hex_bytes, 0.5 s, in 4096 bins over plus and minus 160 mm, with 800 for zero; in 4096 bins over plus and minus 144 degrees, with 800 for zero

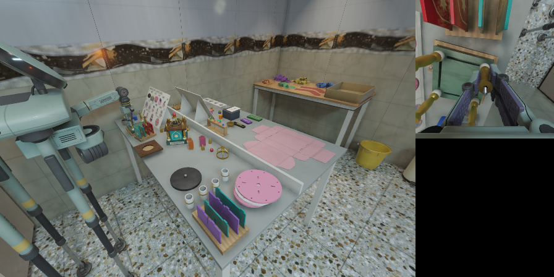R -627 565 1238, 1 100 -1, -61 0 -79, 18. Base. Camera 663, -2 51 86, 100 4 0

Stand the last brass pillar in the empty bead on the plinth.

800800841800800800EB2800800800
